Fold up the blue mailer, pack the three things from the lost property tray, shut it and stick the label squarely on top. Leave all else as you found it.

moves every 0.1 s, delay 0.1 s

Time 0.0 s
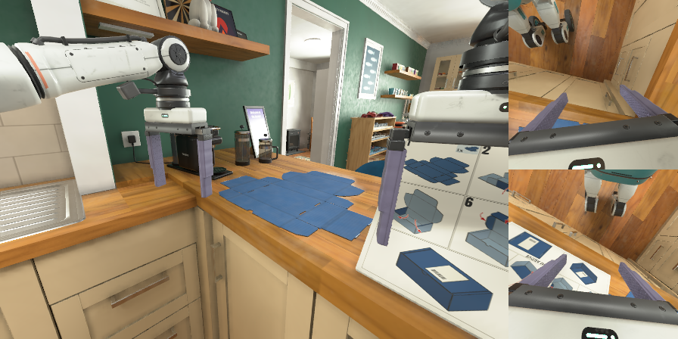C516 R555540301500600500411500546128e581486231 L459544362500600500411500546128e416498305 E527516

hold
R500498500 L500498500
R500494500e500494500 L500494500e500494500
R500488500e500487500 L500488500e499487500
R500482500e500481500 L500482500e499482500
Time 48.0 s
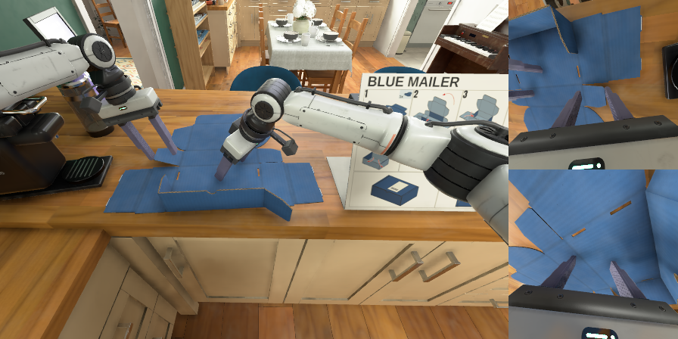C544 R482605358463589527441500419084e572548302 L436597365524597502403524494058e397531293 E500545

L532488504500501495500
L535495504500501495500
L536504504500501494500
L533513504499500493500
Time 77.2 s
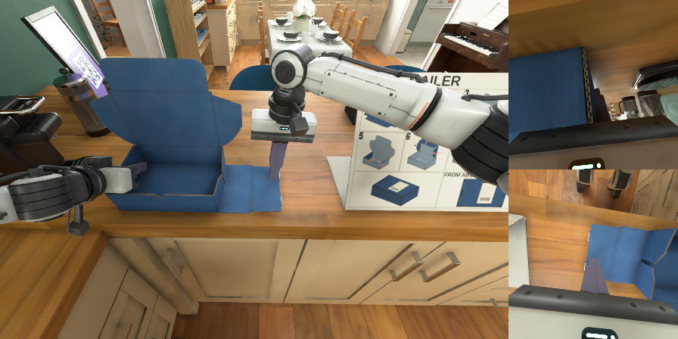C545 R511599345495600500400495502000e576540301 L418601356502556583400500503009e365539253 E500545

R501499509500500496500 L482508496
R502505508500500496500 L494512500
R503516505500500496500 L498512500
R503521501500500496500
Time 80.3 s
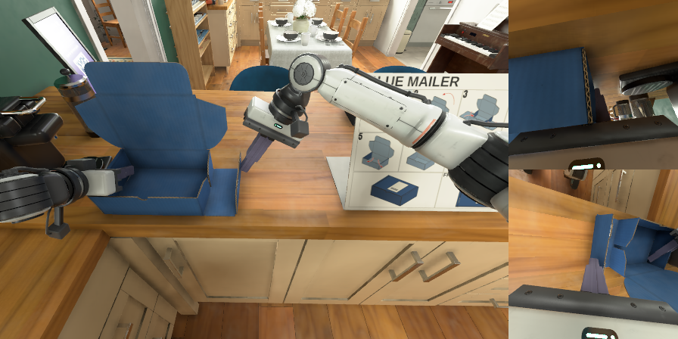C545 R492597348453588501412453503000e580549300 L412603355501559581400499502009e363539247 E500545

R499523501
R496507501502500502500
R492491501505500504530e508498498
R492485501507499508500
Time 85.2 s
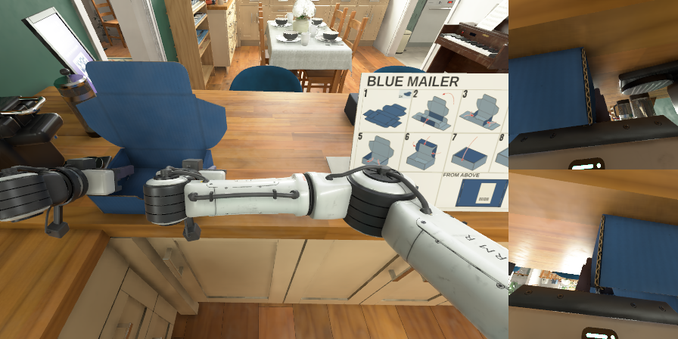C545 R469602353503558582400500503010e542562298 L411603355502559581400499503009e363539248 E500545

R500519501
R501521501
R501520502
hold
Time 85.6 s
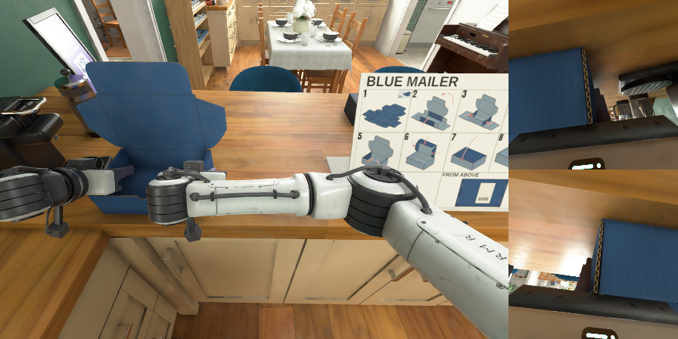C544 R469603353502560580400499503010e542562298 L411603355502559581400499503009e363539248 E500545

hold
R501512501506501499490 L501504499503500499521
R500507500 L500501498501501499500
R500505500 L501499498
L500496498501501500500
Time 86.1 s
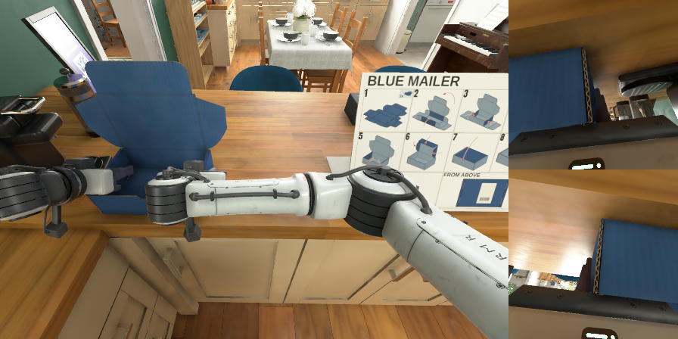C545 R469603352502560580400500503010e542562298 L411603354502560580400500503009e363539247 E500545

L499480493495501500500
L499462487490500500500
L500453482487500500500
L500454480486502501520
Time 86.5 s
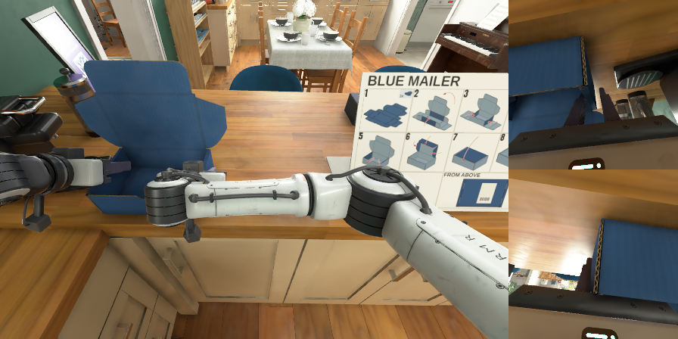C545 R469603352502559580400500503009e542562298 L411594351502566575400500503030e362537243 E500545

L501460479487506503500
R500505500 L501467478490511505500
R501492500 L500474477492515506500
R504478500 L499479478493516506540
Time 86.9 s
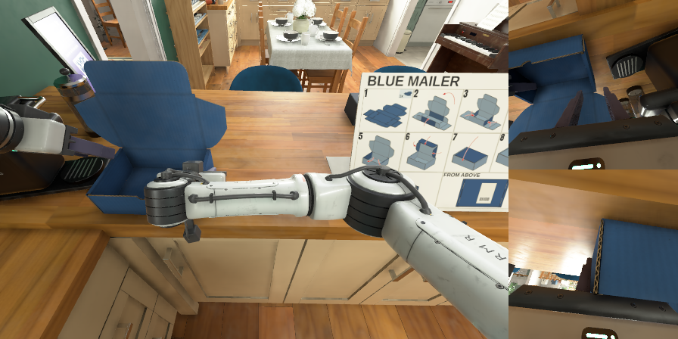C545 R469603352503559581400500503009e542562298 L411576341505578563401497512050e362533241 E500545

R514475498e514489506 L499486484493516506540
R525483495e525491507 L500493490494517506529
R532492494 L501499494494517507500
R536496493 L500500494494516507500
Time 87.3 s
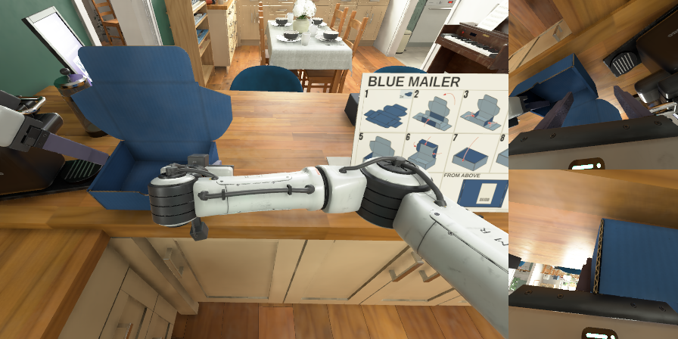C545 R475595351503556583400500503009e548559300 L411570334512584553407491536100e362532239 E500545

R538497493499499501500 L499499495494516506500e503492509
R539497493 L499499495494516506500e503491510
R539497493500500500500 L499500495494516507500
R538497492500500500500e537497495 L499501495494516507500
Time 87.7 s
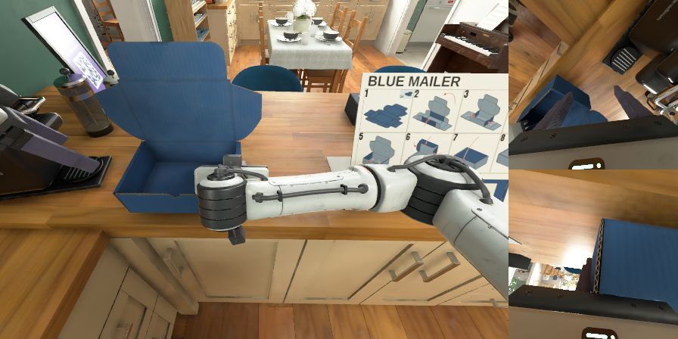C545 R491593348501556583400500502009e565559300 L410569332516590541420487559100e362530242 E500545

R538497492e539496493 L498501495494516506500
R538497493e539496491 L499500495494516506500
R538498493500500500500e539497488 L499500495494516506500
R535498493e537496487 L498500495494516506500
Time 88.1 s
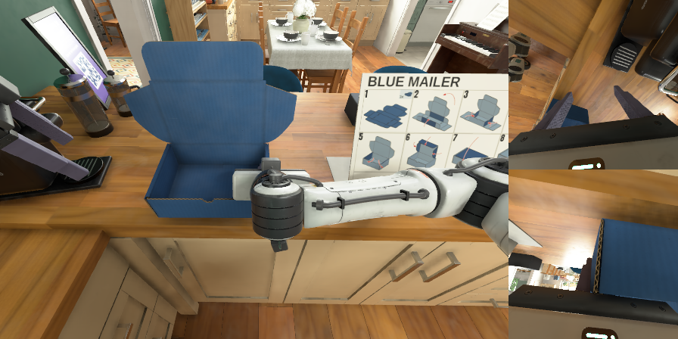C545 R508592344501556583400500501009e582558297 L410569330516594529439486578100e364527247 E500545

R522499495500500500500 L498501495494516507500
R507499499 L497501495494516507500
L497501496494516506500
L497501496494516506500
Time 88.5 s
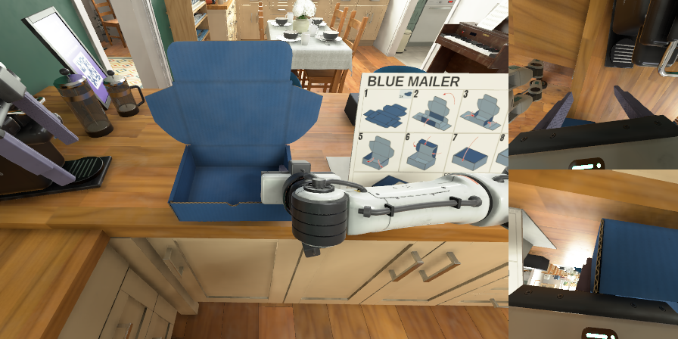C545 R518591342501556583400500501009e592556293 L409569327512598517462489592100e366525253 E500545

R500500500 L497500495494516506500
L497499495494516507500
L497500496494516507500
L497500496495515506500e506493509
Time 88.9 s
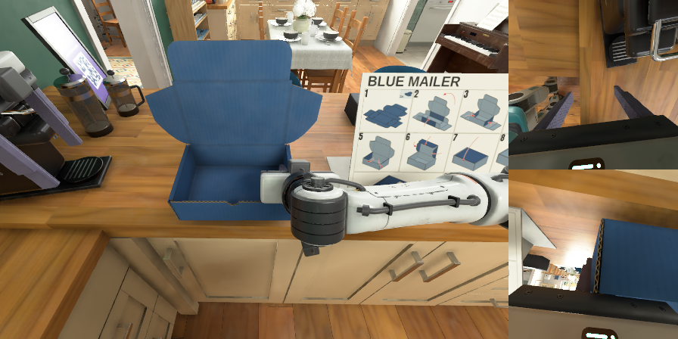C545 R518591343501556583400500501009e592556293 L408569325505600505486495599100e369523258 E500545

L498500497497509503500
L500499499499503501500
hold
hold
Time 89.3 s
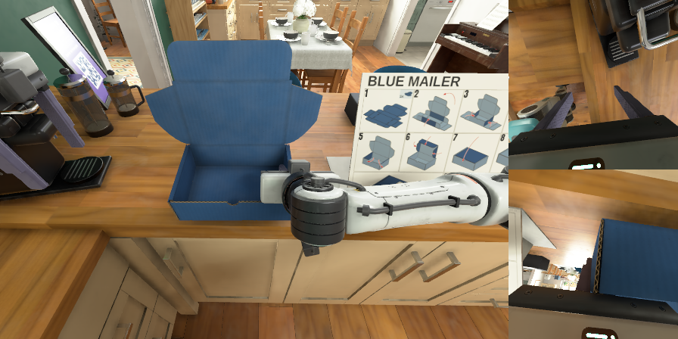C545 R518591343501556583400500501009e592556293 L407569324500600500501500600100e371521261 E500545

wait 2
R501500499 L499500499
hold
L500500499
hold
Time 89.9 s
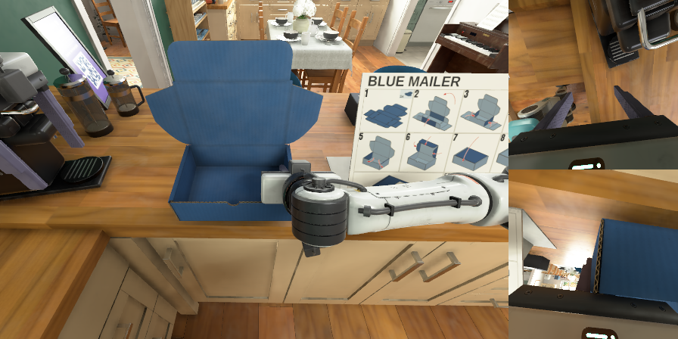C545 R518591342501556583400500501009e593556293 L407569324500600500501500600100e370521261 E500545

hold
B499500500
B492500500
B479500500
B464500501
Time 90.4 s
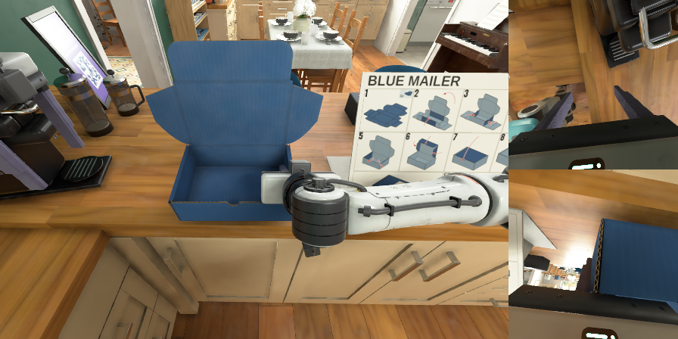C545 R518591342501556583400500501009e592556292 L407569324500600500501500600100e370521260 E500545

B452500501
B444500501
B441500501
B443500501
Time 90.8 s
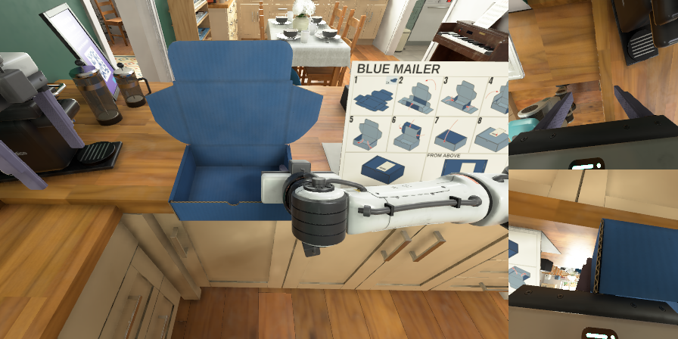C545 R518591342501556583400500501009e593556293 L407569324500600500501500600100e371521261 E500545

B448500500
B457500500
B470500500
B485500500
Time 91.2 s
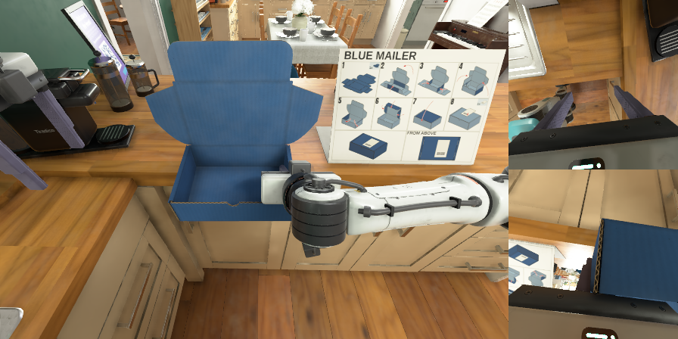C545 R518591343501555583400500501009e592556293 L407569324500600500501500600100e370521261 E500545

R500501503499500501500 B497500499
B502500494
B503500487
B502500479
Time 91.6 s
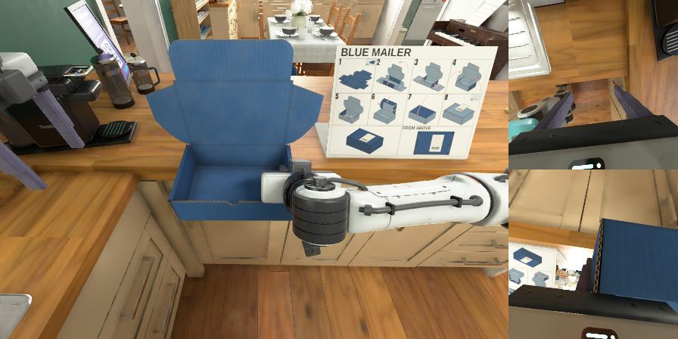C545 R518591342501556583400500501009e593556292 L407569324500600500501500600100e371521261 E500545

R501500499 B502500473
L501500501 B503500466
B504500460
R501500500 B504500454
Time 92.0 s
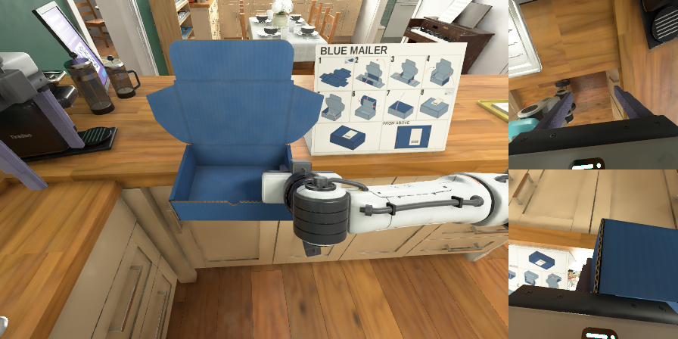C545 R518591342501556583400500501009e593556293 L407569324500600500501500600100e371521261 E500545

B505499449
B506499444
B506500439
B507500434
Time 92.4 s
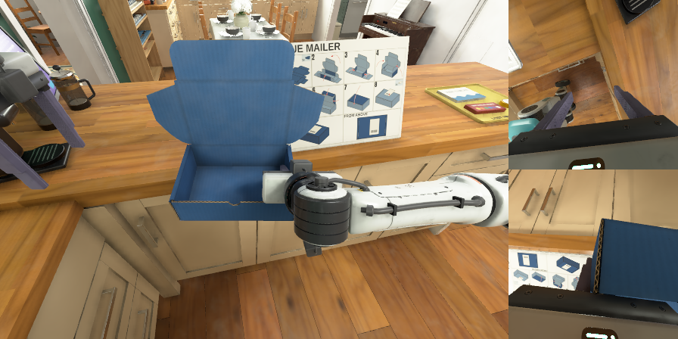C545 R519591342500556583400500501009e593556293 L407569324500600500501500600100e371521261 E500545

L500500500 B507500430
R501500500 B507499426
B508499423
B508499421
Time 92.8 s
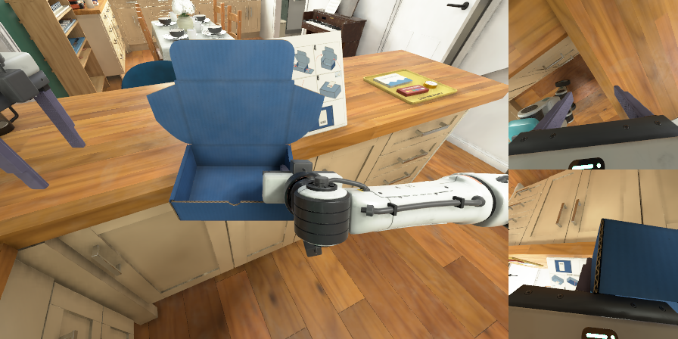C545 R519591342501556583400500501009e593556292 L407569324500600500501500600100e371521261 E500545

B508500419
L500500500 B508500417
B509499416
B509499416
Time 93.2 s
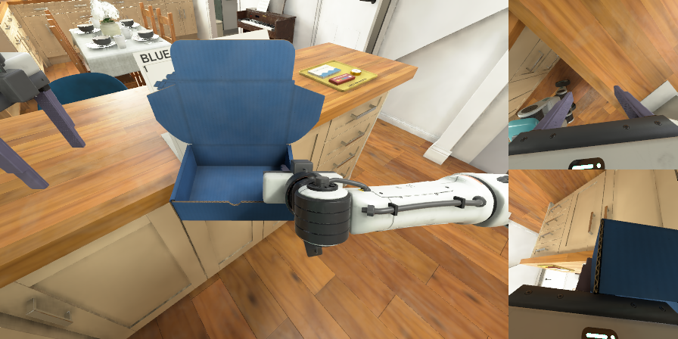C545 R519591342500556583400500501009e594556292 L407569324500600500501500600100e371521261 E500545

B509499416
B508500417
B508500418
B508499420
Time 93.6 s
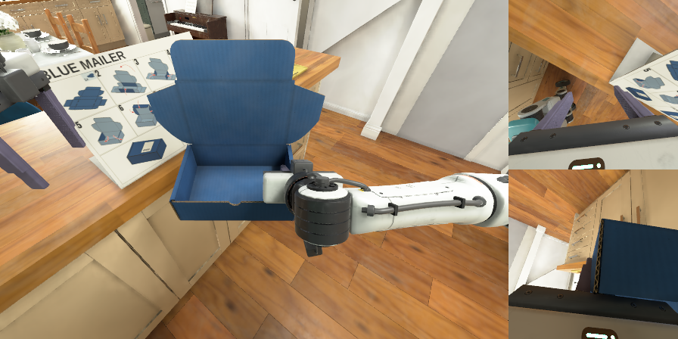C545 R519591342500556583400500501009e593556292 L407569324500600500501500600100e371521261 E500545

B508499422
B508499425
B508500428
B507500432
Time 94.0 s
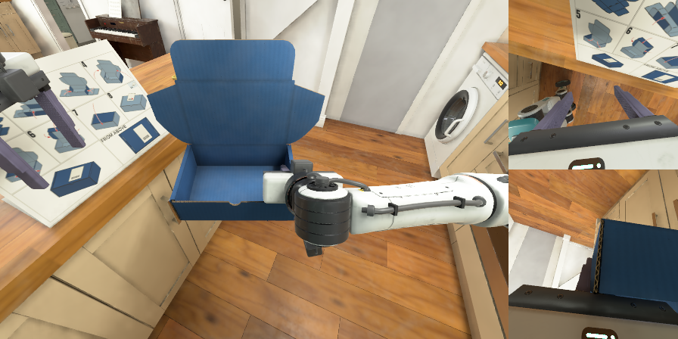C545 R519591342500556583400500501009e593556292 L407569324500600500501500600100e371521261 E500545

B506500436
B506499441
B506500446
R499500500 B505500452
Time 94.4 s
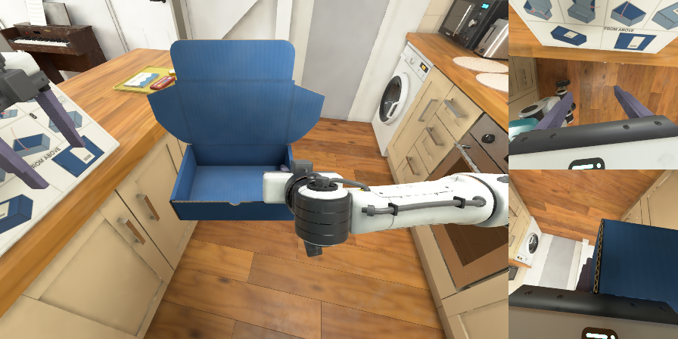C545 R519591342500556583400500501009e593556292 L407569324500600500501500600100e371521261 E500545

L499500499 B504500458
B503500464
B503500470
B503500476
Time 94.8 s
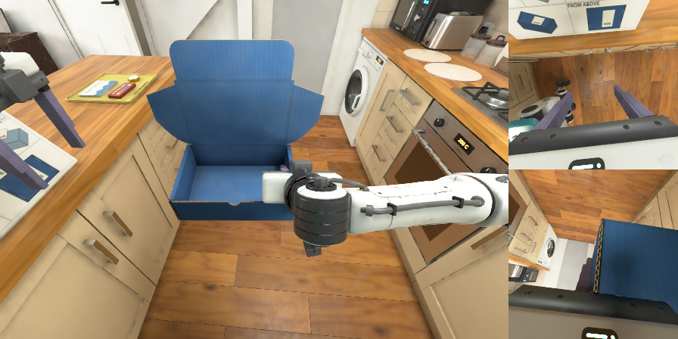C545 R519591342500556583400500501009e593556292 L407569324500600500501500600100e371521261 E500545

B502500483
R499500500500500500500 L499500499 B501500489
hold
R499499500 B505500500
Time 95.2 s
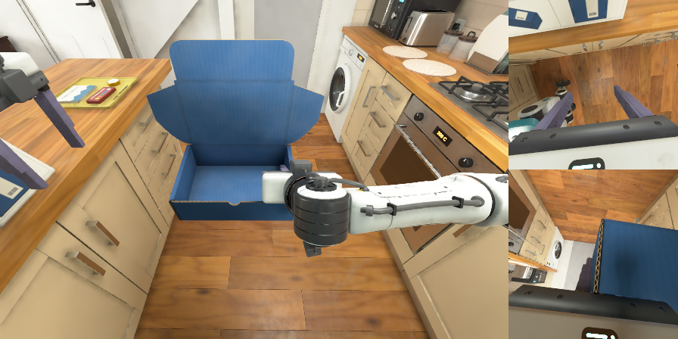C545 R518591342500556583400500501009e593556292 L407569324500600500501500600100e370521261 E500545

B514500501
B523500500
B532500500
B540500500
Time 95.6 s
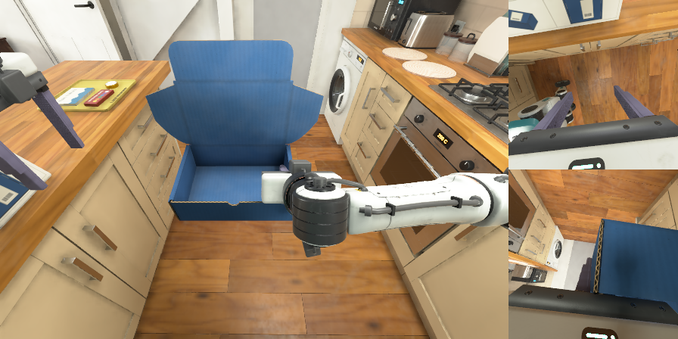C545 R518591343501556583400500501009e593556293 L407569324500600500501500600100e370521261 E500545

B547500500
R500501501 B554500500
B559500500
B563500500
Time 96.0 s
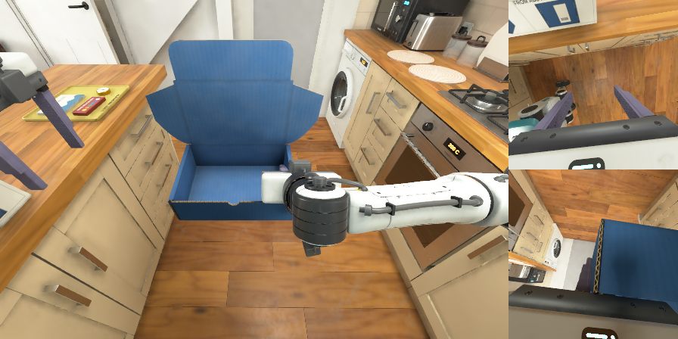C545 R518591343501556583400500501009e593556293 L407569324500600500501500600100e370521261 E500545

B566500500
B568500500
B569500500
B569500500
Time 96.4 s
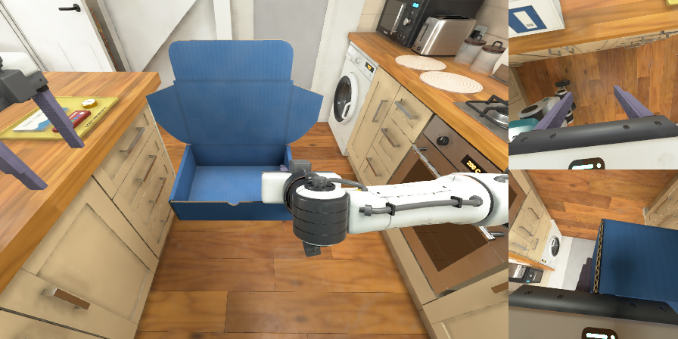C545 R518591342501556583400500501009e593556293 L407569324500600500501500600100e370521261 E500545

B567500500
B563499500
B559499500
B555500500
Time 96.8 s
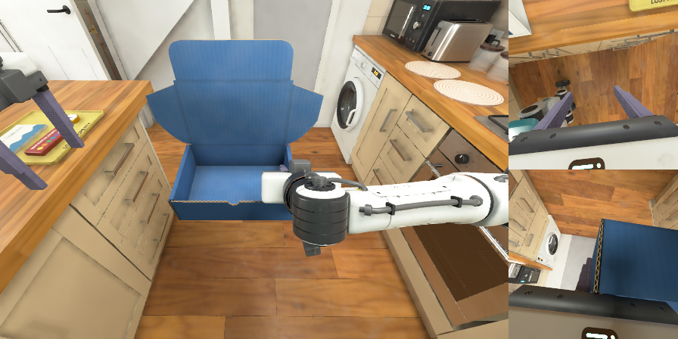C545 R518591342501556583400500501009e593556292 L407569324500600500501500600100e371521261 E500545

B549501500
B541500500
B533500500
B525500500
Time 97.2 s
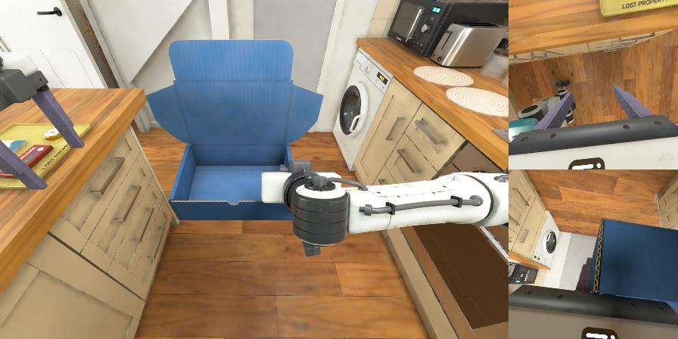C545 R518591342501556583400500501009e593556292 L407569324500600500501500600100e371521260 E500545

B517500500
B508500500
hold
hold
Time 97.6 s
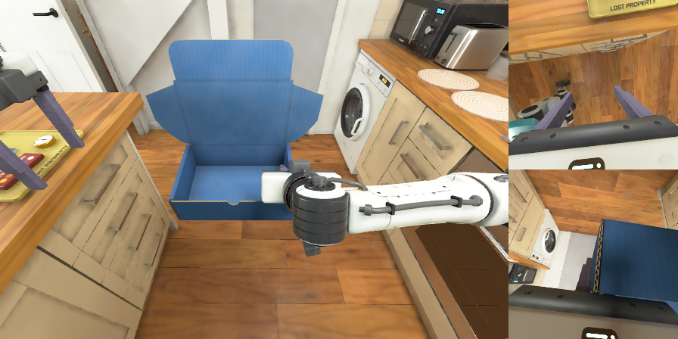C545 R518591342501556583400500501009e593556292 L407569324500600500501500600100e371521260 E500545

B501500500
B505500500
B511500500
B518500500
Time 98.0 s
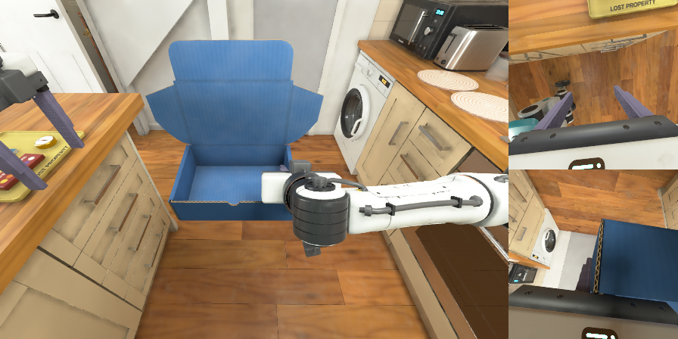C545 R518591342501556583400500501009e593556293 L407569324500600500501500600100e370521261 E500545

B524500500
B529500500
B534500500
B540500500
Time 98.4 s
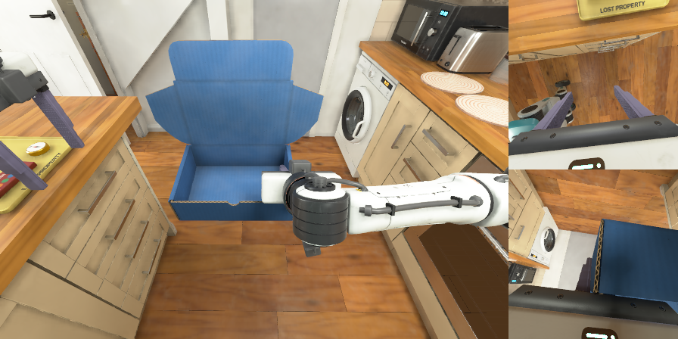C545 R518591342501556583400500501009e593556293 L407569324500600500501500600100e370521261 E500545

B545500500
B549500500
B553500500
B558500500
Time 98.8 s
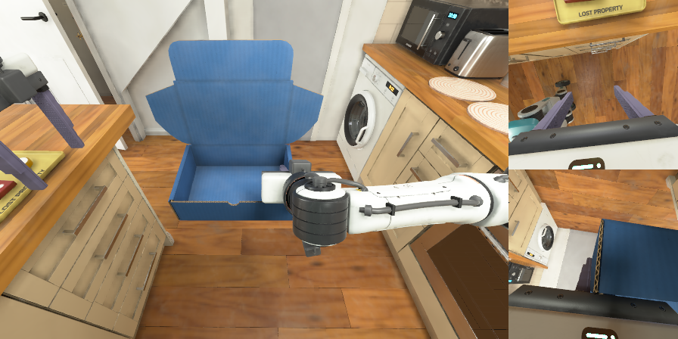C545 R518591342501556583400500501009e593556293 L407569324500600500501500600100e370521261 E500545

B562500500
B565500500
B567500500
B569500500
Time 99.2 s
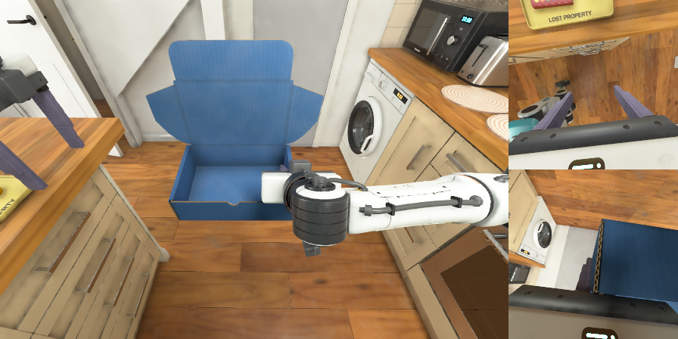C545 R518591342501556583400500501009e593556293 L407569324500600500501500600100e370521261 E500545

B571500500
B572500499
B573500499
B573500500
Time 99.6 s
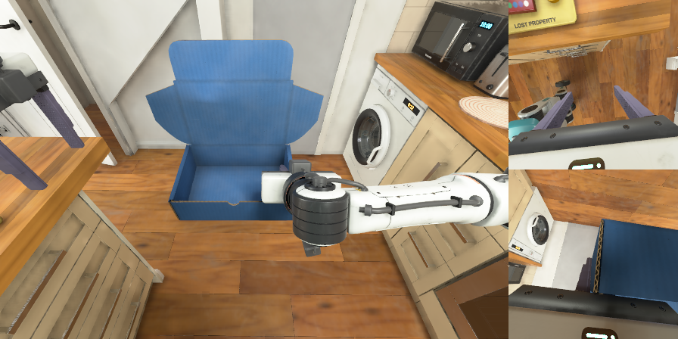C545 R518591342501556583400500501009e593556293 L407569324500600500501500600100e370521261 E500545

B573500500
B572500500
B571500500
B569500500
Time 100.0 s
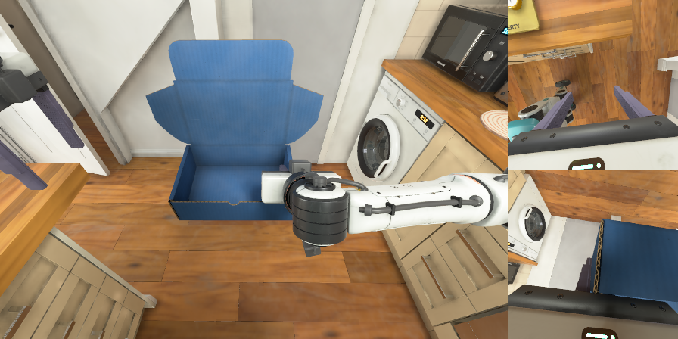C545 R518591342501556583400500501009e593556293 L407569324500600500501500600100e370521261 E500545

B566500500
B563500500
B560500500
B556500500
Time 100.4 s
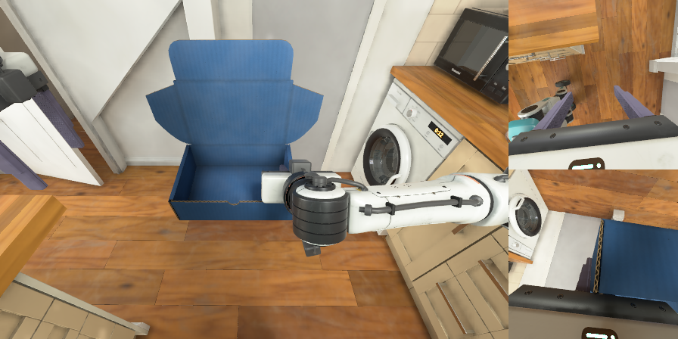C545 R518591342501556583400500501009e593556293 L407569324500600500501500600100e370521261 E500545

B552500500
B547500500
B542500500
B537500500
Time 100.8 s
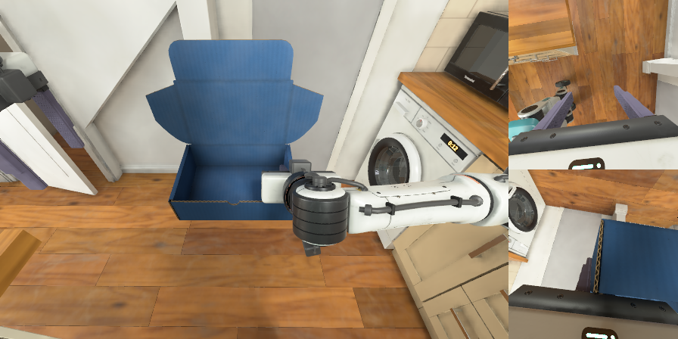C545 R518591342501556583400500501009e593556292 L407569324500600500501500600100e370521261 E500545

B532500500
B526500500
B520500500
B514500500
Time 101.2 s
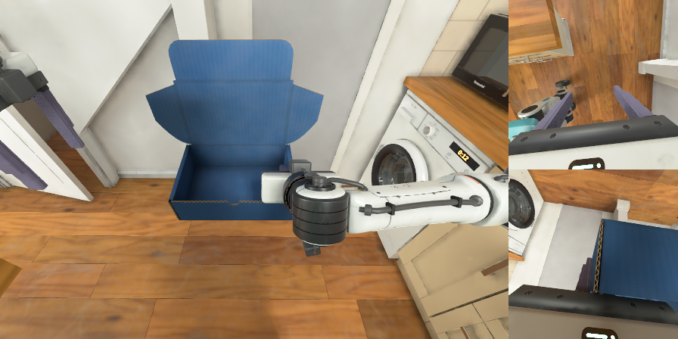C545 R518591342501556583400500501009e593556292 L407569324500600500501500600100e370521260 E500545

B508500500
hold
B502500505
B503500512
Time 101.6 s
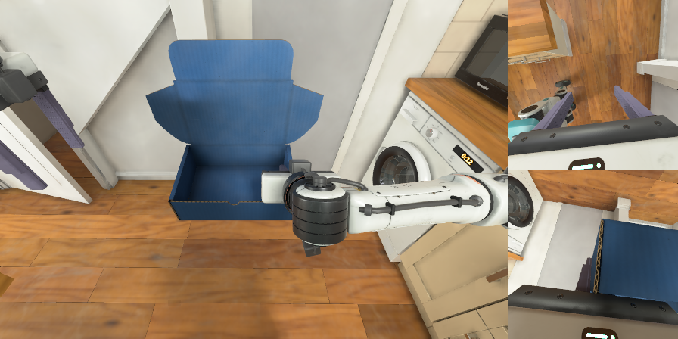C545 R518591342501556583400500501009e593556292 L407569324500600500501500600100e370521261 E500545

B506500519
B508500525
B510500531
R499500500 L499500499 B511500538
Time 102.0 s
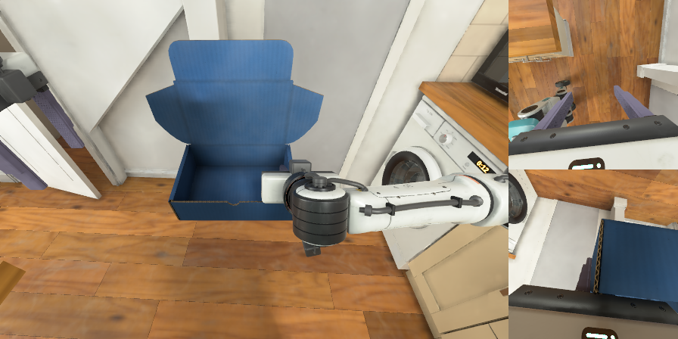C545 R518591342501556583400500501009e593556293 L407569324500600500501500600100e370521261 E500545

B513501544
B515501550
B516501555
B517501560
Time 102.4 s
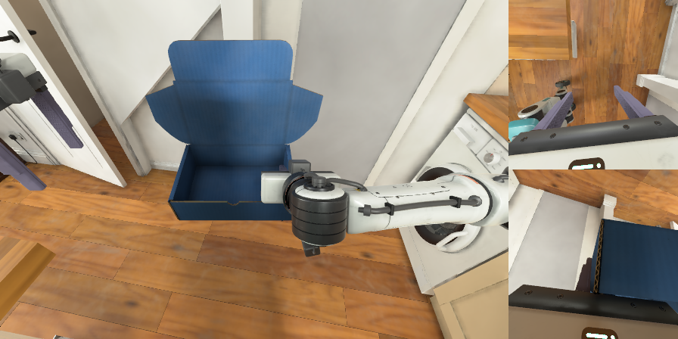C545 R518591343501556583400500501009e593556293 L407569324500600500501500600100e370521261 E500545

R499499500 B519501564
B520501569
B521501573
L499500499 B522501576
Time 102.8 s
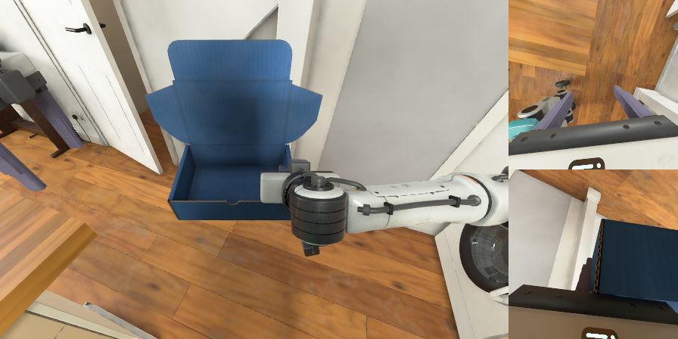C545 R518591343501556583400500501009e592556293 L407569324500600500501500600100e370521260 E500545

L499500499 B523502578
B524502580
R499500500 B524502582
B524502584
